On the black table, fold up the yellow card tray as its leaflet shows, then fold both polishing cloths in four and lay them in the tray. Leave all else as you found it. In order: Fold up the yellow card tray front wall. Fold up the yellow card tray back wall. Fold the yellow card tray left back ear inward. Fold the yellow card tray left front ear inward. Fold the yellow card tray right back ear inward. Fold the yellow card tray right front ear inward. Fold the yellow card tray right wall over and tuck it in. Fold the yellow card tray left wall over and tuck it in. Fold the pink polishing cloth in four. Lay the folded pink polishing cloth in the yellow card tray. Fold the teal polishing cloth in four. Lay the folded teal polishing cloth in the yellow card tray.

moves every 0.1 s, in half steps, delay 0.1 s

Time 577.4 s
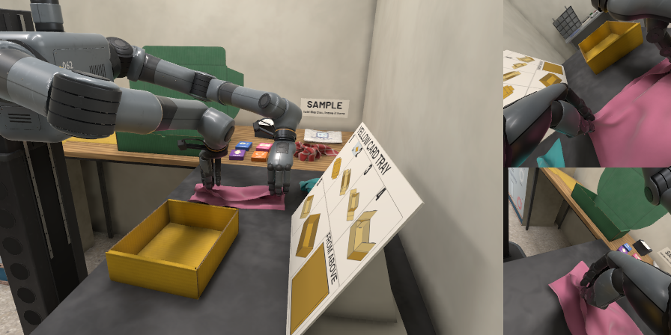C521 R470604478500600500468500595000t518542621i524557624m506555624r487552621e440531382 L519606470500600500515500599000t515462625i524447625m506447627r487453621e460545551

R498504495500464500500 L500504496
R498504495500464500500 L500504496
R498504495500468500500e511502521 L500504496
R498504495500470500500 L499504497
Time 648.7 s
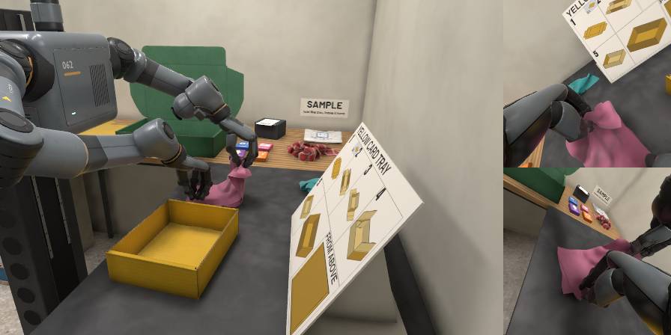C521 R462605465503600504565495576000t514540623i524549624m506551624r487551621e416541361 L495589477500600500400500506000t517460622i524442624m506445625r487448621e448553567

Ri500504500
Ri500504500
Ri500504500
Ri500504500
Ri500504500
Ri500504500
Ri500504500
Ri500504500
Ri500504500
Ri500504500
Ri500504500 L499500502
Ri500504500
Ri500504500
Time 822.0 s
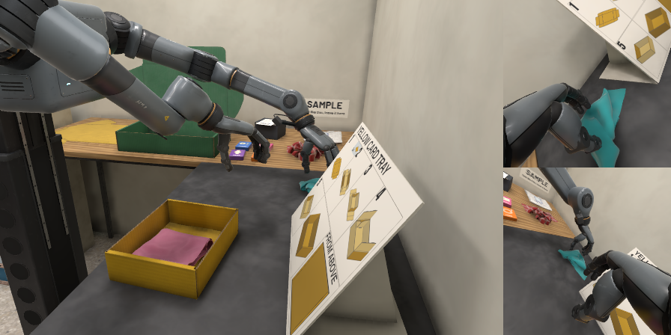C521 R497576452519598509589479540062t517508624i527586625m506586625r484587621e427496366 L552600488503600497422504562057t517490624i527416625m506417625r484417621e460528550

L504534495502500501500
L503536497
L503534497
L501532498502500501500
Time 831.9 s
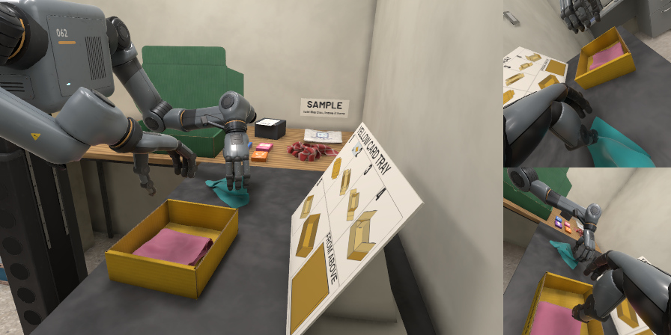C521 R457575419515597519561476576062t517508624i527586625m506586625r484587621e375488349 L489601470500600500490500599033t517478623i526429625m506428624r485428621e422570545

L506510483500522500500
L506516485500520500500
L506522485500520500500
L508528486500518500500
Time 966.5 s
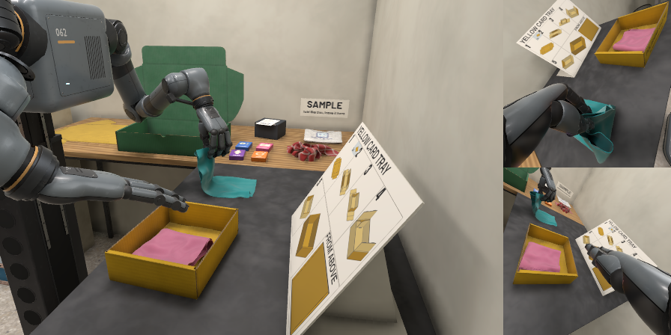C521 R455573361510599508580488559029t560602575i533643597m506653601r478644597e357487354 L472588498489599510427485566000t516458624i524444626m506443626r485427621e399568567

R533504553491518514500t498501499 L525508497507484509500
R533506559493510508500 L524508494507484509500
R533508566497506503500 L524510494507484509500
R534510575 L526512493507484509500
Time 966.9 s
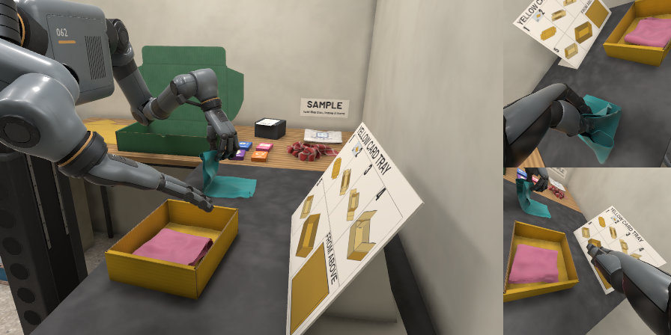C521 R462575372503600502586497552028t558603574i533643597m506653601r478644597e364483352 L477590497481597514421476556000t516458624i524444626m506443626r485427621e407569562

R535512584501500498500 L526514493507484509500
R533512587 L528514493505484508500
R528512592501498496500 L526514493505484508500
R521510591 L526514493505486508500
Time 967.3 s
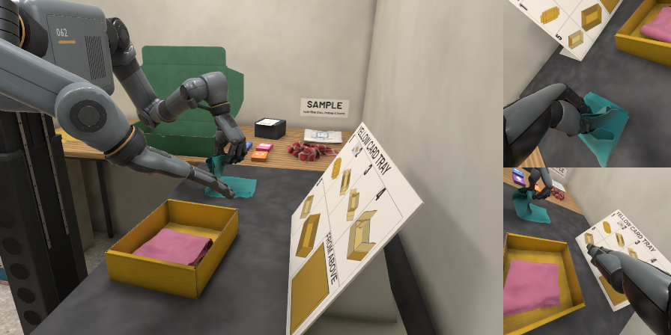C521 R469577391503600502586496552028t558603574i533643597m506653601r478644597e376483350 L482593495472595515417468545000t516458624i524444626m506443626r485427621e413569557

R516510589501496496500 L524516492504486508500
R514508588504492495500 L522516493504484508500
R514508588504492495500 L519516494504486508500
R512506588504492495500 L517516494502488505500
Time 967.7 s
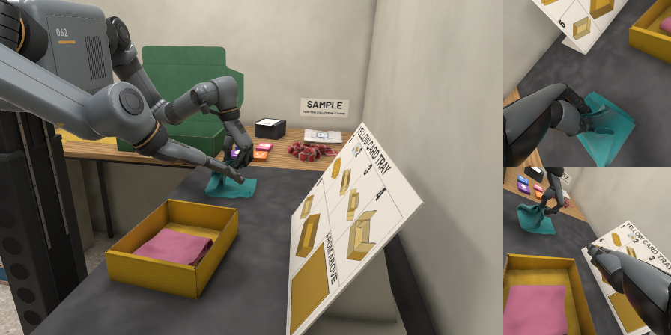C521 R472579410506600504583493555028t558603574i533643597m506653601r478644597e387487350 L487597494464592515415462535000t516458624i524444626m506443626r485427621e418569552

R508506586501492496500 L517514496502488505500
R504506585501492496500e555528508 L515512495502488505500
R497510582503492497500 L510510495501492503500
R488512579500490500500
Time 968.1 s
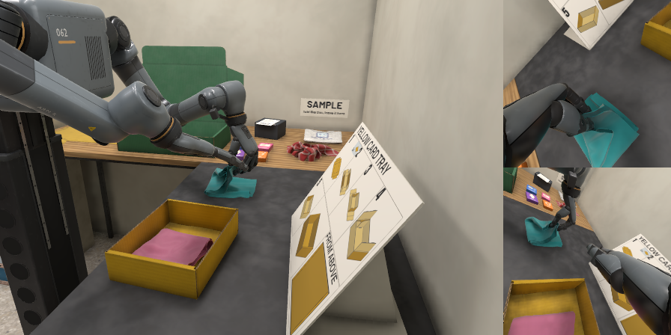C521 R473581428508600505580491560028t558603574i533643597m506653601r478644597e399493351 L490600492460591513413458527000t516458624i524444626m506443626r485427621e421569549

R476514574499490502500
R466516573497490501500 L500498500500500500500
R457520569497490501500
R452522565499490504500
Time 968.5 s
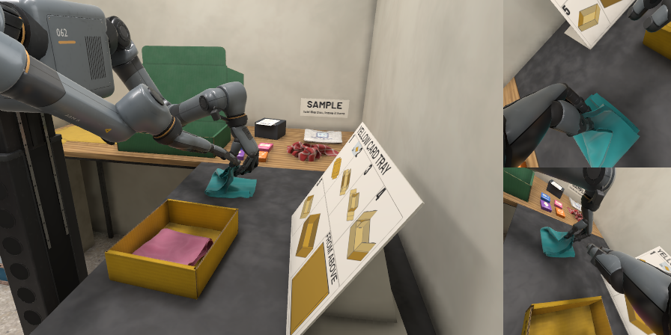C521 R466584444506600504575493566028t558603574i533643597m506653601r478644597e407500353 L490600492460591513413458527000t516458624i524444626m506443626r485427621e421569548

R451522561499492504500
R454524555497494503500e536530518
R456524550497494503500
R457526546
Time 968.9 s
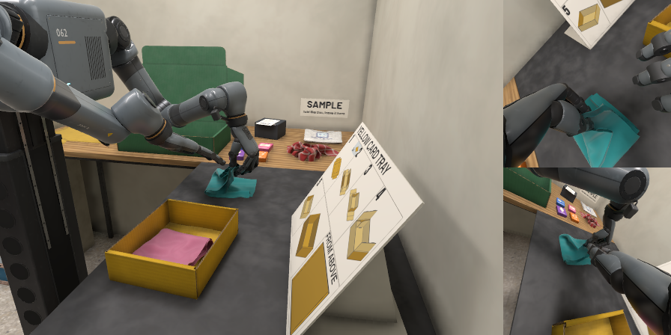C521 R456589456503600503572496569028t558603574i533643597m506653601r478644597e415507357 L490600492460591513413458527000t516458624i524444626m506443626r485427621e421570548

R457526541499496502500
R455528539497496503500
R457528535
R458528531497498501500
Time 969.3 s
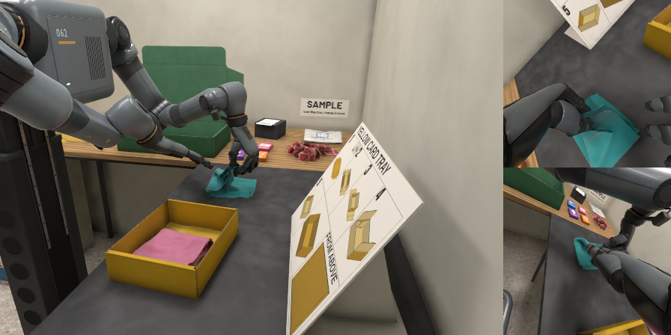C521 R447595464501600501571498571028t558603574i533643597m506653601r478644597e419517362 L490600492460591513413458527000t516458624i524444626m506443626r485427621e421569548

R460528528497498501500
R461526524499498502500e512530519
R470520517499498502500e509522516
R486510508
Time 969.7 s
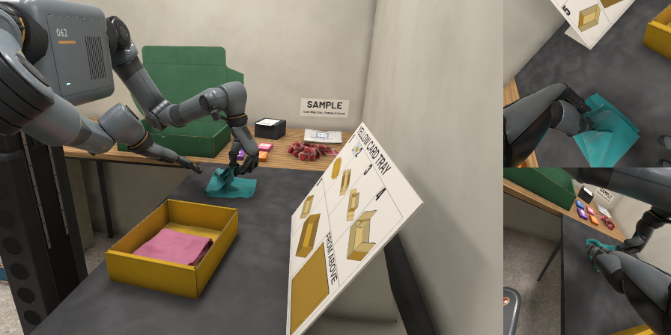C521 R439600469500600500570500572028t558603574i533643597m506653601r478644597e422524365 L490600492460591513413458527000t516458624i524444626m506443626r485427621e421569548

hold
hold
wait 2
R508508501
R514518503
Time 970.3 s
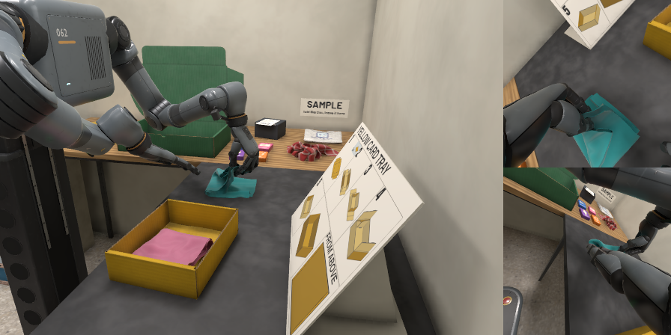C521 R439601469500600500570500572028t558603574i533643597m506653601r478644597e422525366 L490600492460591513413458527000t516458624i524444626m506443626r485427621e421569548

R518522504
R519520505
R519520505
R519520507
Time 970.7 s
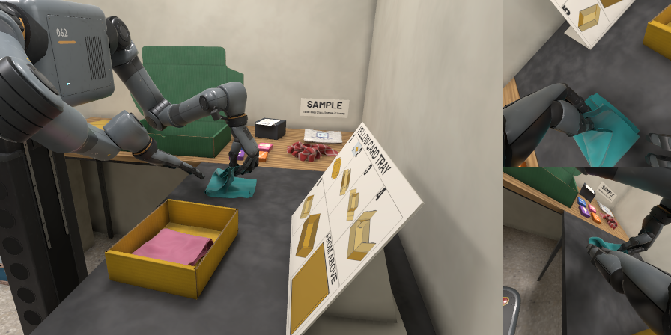C521 R443605470500600500569500572028t558603574i533643597m506653601r478644597e423527368 L490600492460591513413458527000t516458624i524444626m506443626r485427621e421569548

R519520507
R520518510
R520518510
R519516511
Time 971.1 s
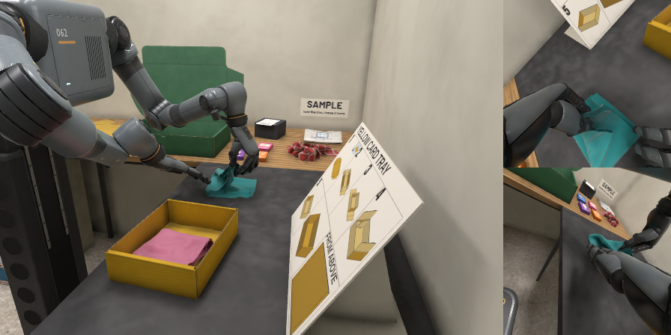C521 R448609472500600500570500572028t558603574i533643597m506653601r478644597e425529371 L490600492460591513413458527000t516458624i524444626m506443626r485427621e421569548

R518514513
R516510515
R516506515
R513502516
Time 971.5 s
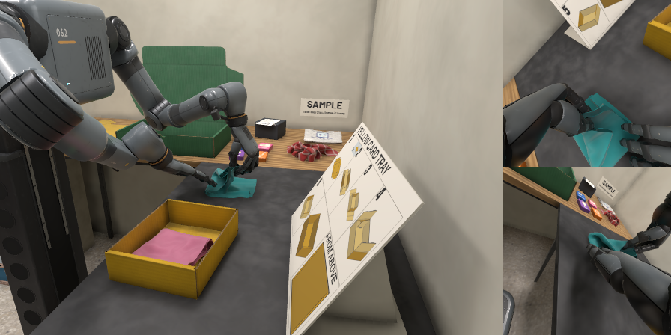C521 R451612475500600500570500572028t558603574i533643597m506653601r478644597e427531374 L490600492460591513413458527000t516458624i524444626m506443626r485427621e421569548

R511500515
R510500514e514498514
R507500509
hold
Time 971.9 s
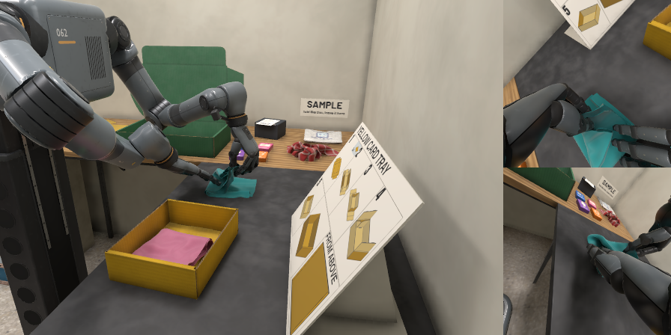C521 R454613478500600500570500572028t558603574i533643597m506653601r478644597e430531377 L490600492460591513413458527000t516458624i524444626m506443626r485427621e421569548

R499498502
hold
hold
R502500507
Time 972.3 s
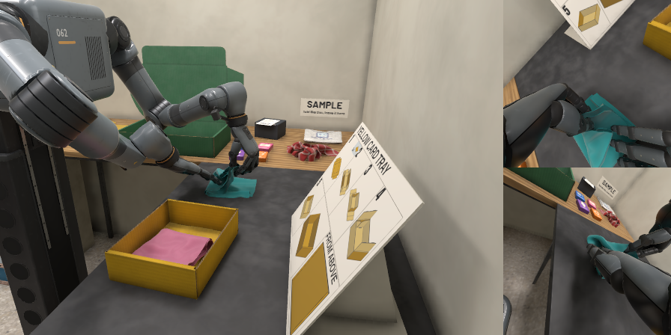C521 R454612478500600500570500572028t558603574i533643597m506653601r478644597e430531377 L490600492460591513413458527000t516458624i524444626m506443626r485427621e421569548

R505498515
R506496519
R506496517
R506494517
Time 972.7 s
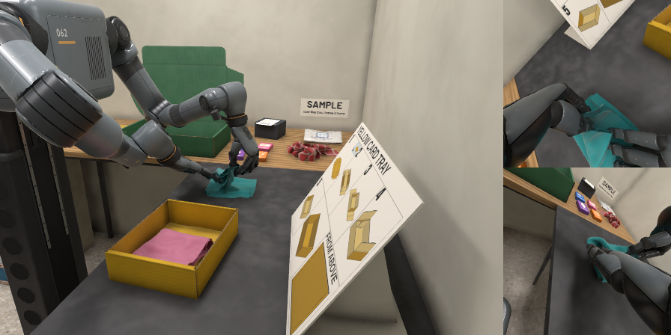C521 R455612481500600500570500572028t558603574i533643597m506653601r478644597e432532379 L490600492460591513413458527000t516458624i524444626m506443626r485427621e421569548

R506492517
R505490515
R505486515
R506484513
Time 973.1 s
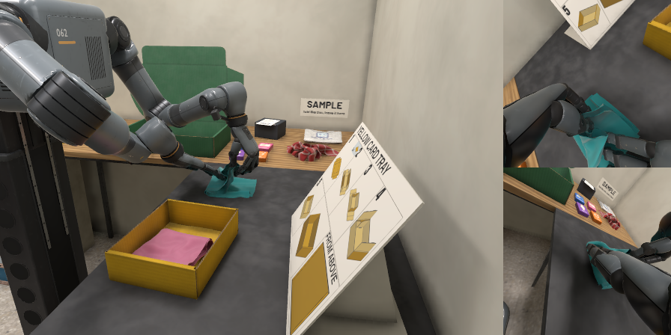C521 R456611484500600500569500572028t558603574i533643597m506653601r478644597e433532382 L490600492460591513413458527000t516458624i524444626m506443626r485427621e421569548

R505486510
R505486510
R503488510
R503488510
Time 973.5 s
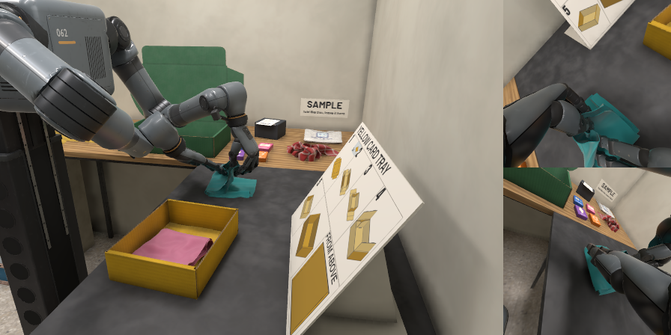C521 R457607487500600500569500572028t558603574i533643597m506653601r478644597e435530384 L490600492460591513413458527000t516458624i524444626m506443626r485427621e421569548

R502490507
R501494503
R502498501
hold
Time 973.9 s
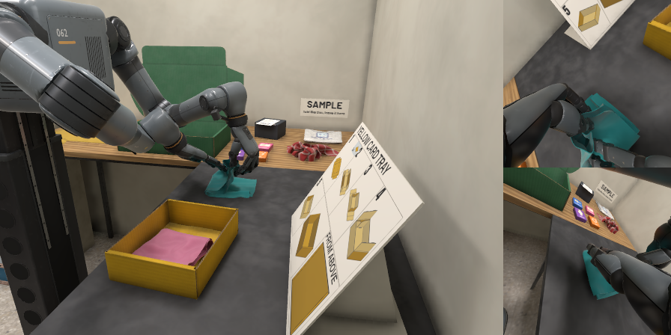C521 R457606488500600500569500572028t558603574i533643597m506653601r478644597e436530384 L490600492460591513413458527000t516458624i524444626m506443626r485427621e421569548

R500500500
hold
R502494507
R506488513e512490513
R508488518e513490516
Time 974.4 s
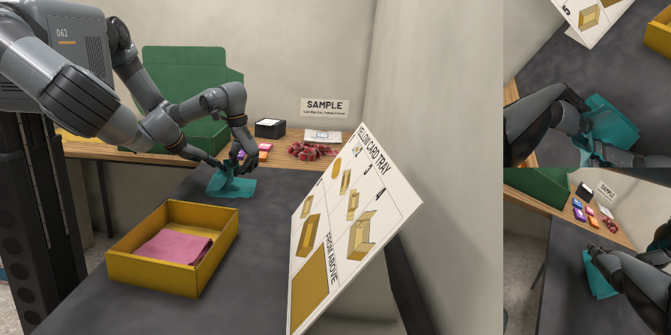C521 R458605489500600500569500572028t558603574i533643597m506653601r478644597e437529385 L490600492460591513413458527000t516458624i524444626m506443626r485427621e421569548

R508490518e511494517
R507492520e511496517
R509496521
R509498521
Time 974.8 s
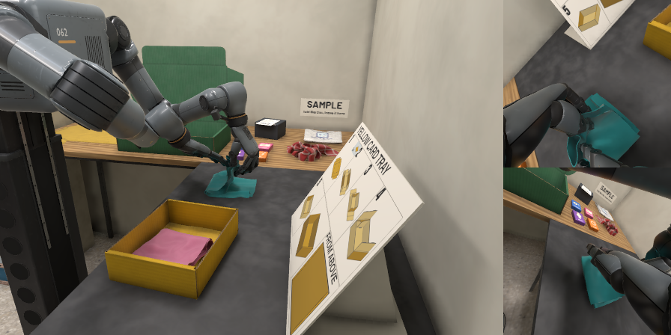C521 R460603493500600499569500572028t558603574i533643597m506653601r478644597e440528389 L490600492460591513413458527000t516458624i524444626m506443626r485427621e421569548

R511498521
R509500521
R510502519
R511504517
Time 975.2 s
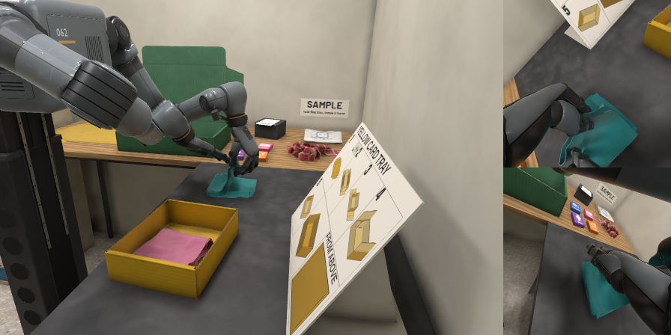C521 R462603497500600499569501572028t558603574i533643597m506653601r478644597e441529393 L490600492460591513413458527000t516458624i524444626m506443626r485427621e421569548

R511506517
R510508514
R508510514
R508510512
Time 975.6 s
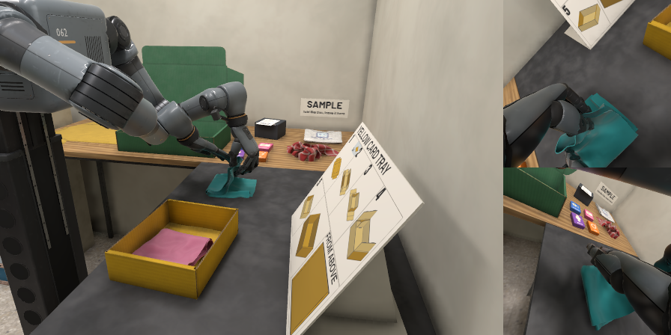C521 R464605501500600499569501572028t558603574i533643597m506653601r478644597e442530397 L490600492460591513413458527000t516458624i524444626m506443626r485427621e421569548

R507510511
R505510508
R506510507
hold
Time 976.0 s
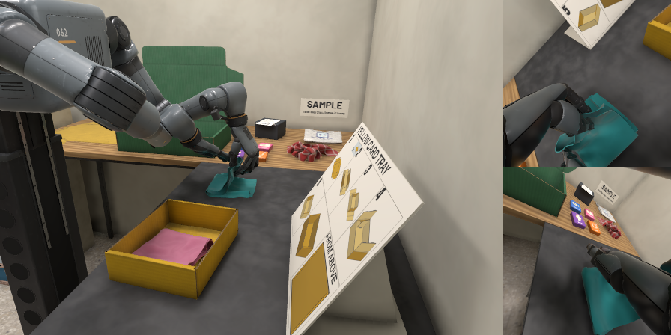C521 R466607503500600499569501572028t558603574i533643597m506653601r478644597e442532399 L490600492460591513413458527000t516458624i524444626m506443626r485427621e421569548

R499502502
hold
hold
hold
R503502497 L506506500501498503500
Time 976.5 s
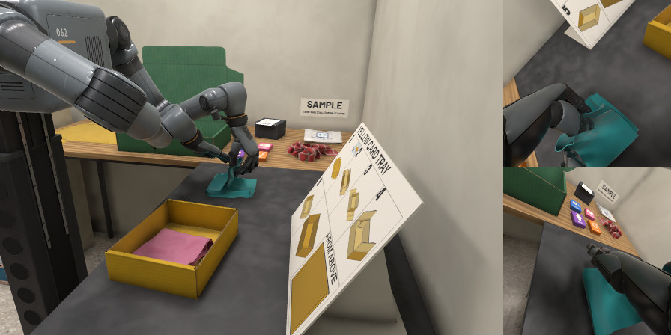C521 R466607503500600500569500572028t558603574i533643597m506653601r478644597e442532399 L490600492460591513413458527000t516458624i524444626m506443626r485427621e421569548

R508506496 L513512499500496504500
R510508497 L518514498500496504500
R508508496 L518514498500498504500
R508508496 L516514497500498504500
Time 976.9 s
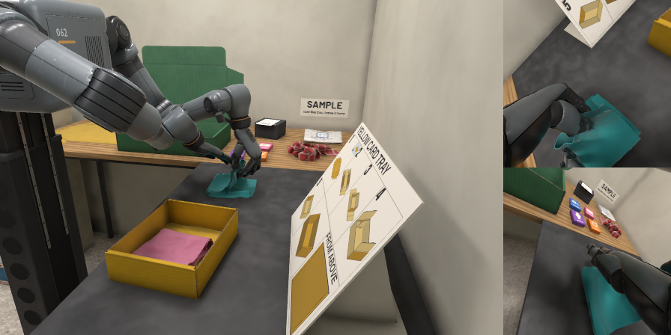C521 R467609503500600500569500572028t558603574i533643597m506653601r478644597e442532399 L492602492457589513414455525000t516458624i524444626m506443626r485427621e424569546

R508508495 L516514497500496504500
R508508496 L515516499503496503500
R508508496 L513516499501496503500
R505508498e502496501 L511514498501496503500
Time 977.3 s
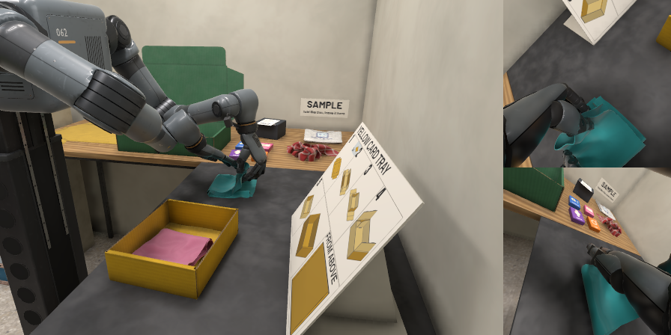C521 R469610502500600500569500572028t558603574i533643597m506653601r478644597e442533399 L496605492454588513415452522000t516458624i524444626m506443626r485427621e427568544

R505506498 L511514500
R507504498 L511512500501498503500
R505506498 L509510499499498502500
hold
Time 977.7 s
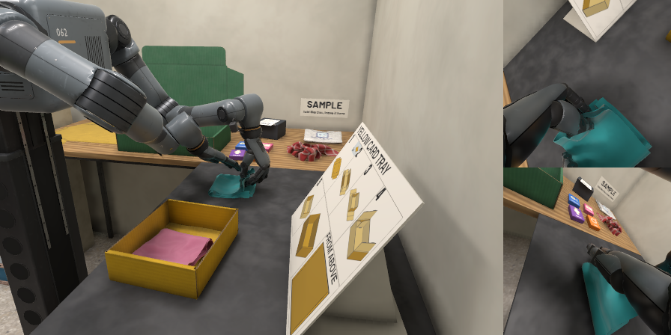C521 R470612502500600499569500572028t558603574i533643597m506653601r478644597e442532400 L498608492452587512416450520000t516458624i524444626m506443626r485427621e428567543

L500502500
hold
hold
Lt503483494i499509497m500504499r500502500
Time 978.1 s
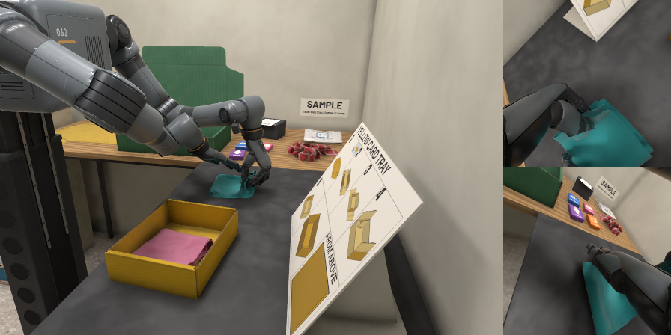C521 R470612501500600500569500572028t558603574i533643597m506653601r478644597e442532400 L498609491452587512416450520000t516458624i524444625m506443626r485427621e428567543

L502500501t501507499i500498499m500499499r501513500
L503500499499500497500t501515499i501490499m500493498r501508500
L504500500498500493500t501522498i502482499m500485498r500499499
L506500500499500491500t500519499i502483499m500484499r499491499
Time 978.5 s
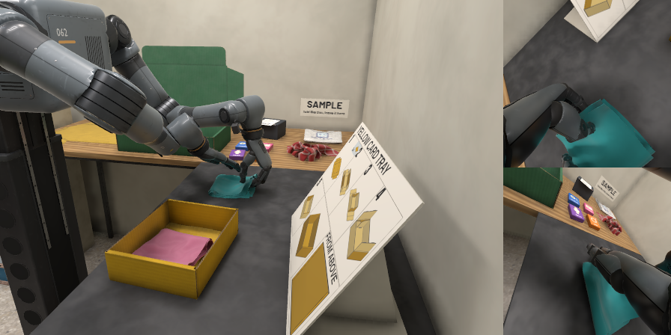C521 R471612501500600500569500572028t558603574i533643597m506653601r478644597e442533400 L499609491454588511415452521019t517471623i525435625m506436624r486435621e428567543

L509500499498500489500t500509500i501492500m500491500r499492500
L510500497497500486500m500497501
L510502495497500486500
L511502498497500486500
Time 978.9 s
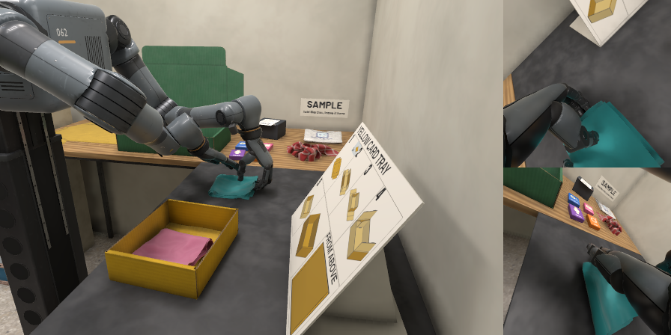C521 R471612501500600500569500572028t558603574i533643597m506653601r478644597e442533400 L501609491462592510410461522037t517480623i526426624m506427625r485427621e426568545

L511502498497500486500t500499501
L511502498496500483500
L509502499496500483500
L506502500497500486500
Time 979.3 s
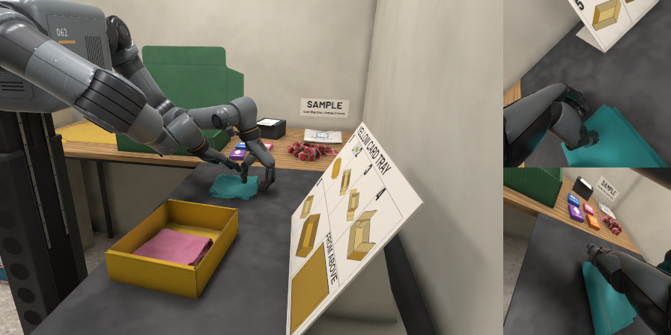C521 R471612501500600500569500572028t558603574i533643597m506653601r478644597e442532400 L504610490473596507407472523037t517480624i526427624m506427625r485427621e423569546

L503500499
L500500500499500497500
hold
L500500500
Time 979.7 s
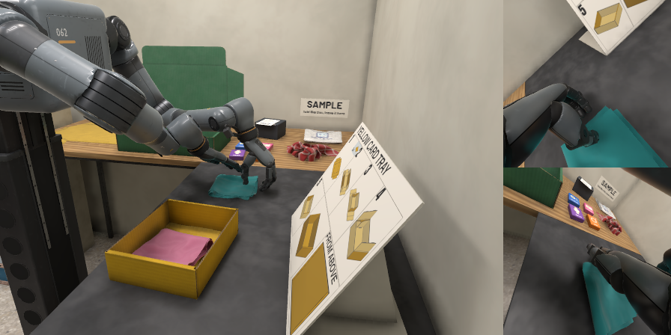C521 R471612501500600500569500572028t558603574i533643597m506653601r478644597e442532400 L505610490476597506406476523036t517479624i526427624m506427625r485427621e422569547

R497496497
R482476487
R463456473
R448454461
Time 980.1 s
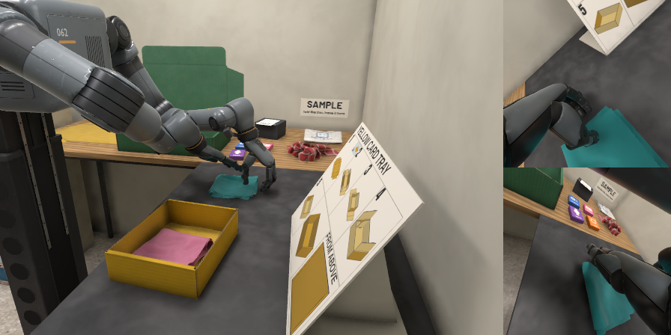C521 R467607499500600500569500572028t558603574i533643597m506653601r478644597e441530395 L505610490476597506406476523036t517479624i526427624m506427625r485427621e422569547

R438460453
R437468446e478480440
R441470441e474476439
R462472437e470470437
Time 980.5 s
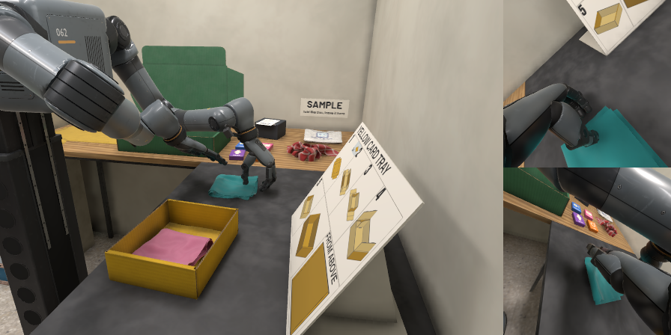C521 R454599487501600500570499572028t558603574i533643597m506653601r478644597e436526382 L505610490476597506406476523036t517479624i526427624m506427625r485427621e422569547

R482470434500500500500e466462436
R500470427500502500500e461456434
R510468423503502499500e453450433 L500498500
R516468418503502499500e444446434 L502488501501500498500
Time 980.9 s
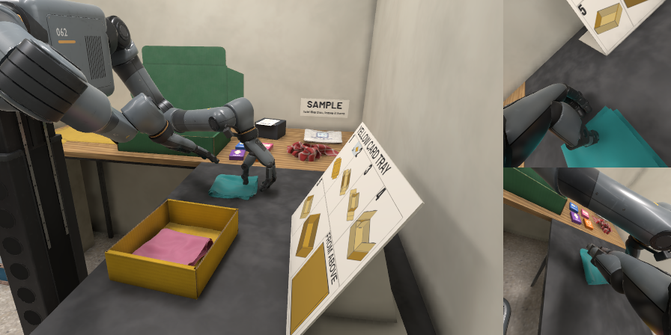C521 R453593472502600501570498571028t558603574i533643597m506653601r478644597e427518368 L505610490476597506406476523036t517479624i526427624m506427625r485427621e422569547

R517468415503504499500e436442437 L504478501500500496500
R520470413503504499500e434440448 L501472503498498493500
R523472415501504498500 L497474503498498493500
R530474420501506496500 L492476505500498496500
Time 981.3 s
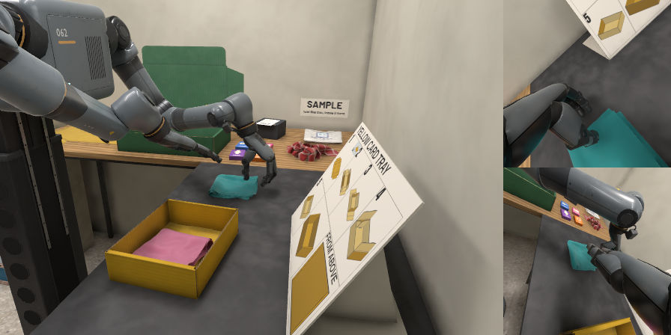C521 R457586454504600503572495569028t558603574i533643597m506653601r478644597e413505356 L505605491480598505405480522036t517479624i526427624m506427625r485427621e421569548

R535476423503508497500 L485476507500496496500
R545480425503510497500 L476478508500496496500
R553480426501510496500 L471482508500496496500
R551482427501510496500 L471488508499496497500
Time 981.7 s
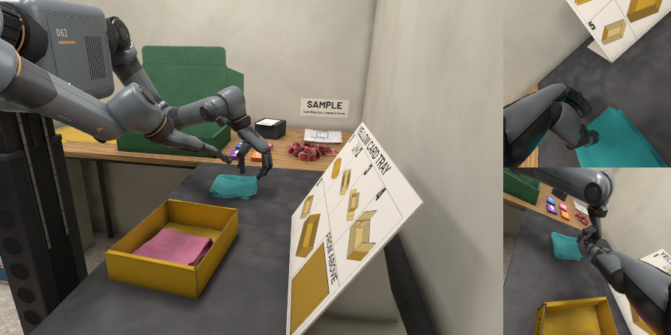C521 R466582438506600505576492565028t558603574i533643597m506653601r478644597e402497351 L501600492484599504403483520036t517479624i526427624m506427625r485427621e417571550

R545484427503510499500 L473494509499496497500
R529486423503510499500 L474498507
R512488421500508500500 L474500505500498500500
R501492419497506501500 L472500507500498500500
